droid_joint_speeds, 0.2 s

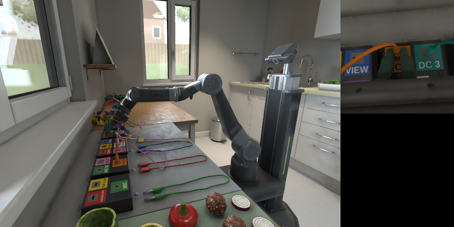R joints 7 40 49 6 50 -8, 794 -132 822, 66 0 -75, 0 -100 -1, 10. Torso joints 96. Base. Camera 712 714 1103, -27 -93 -25, -96 28 -2

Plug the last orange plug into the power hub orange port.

[0.00, 0.01, 0.05, 0.01, -0.06, -0.01, 1.00, 0.000, 0.000, 0.000, 0.00]
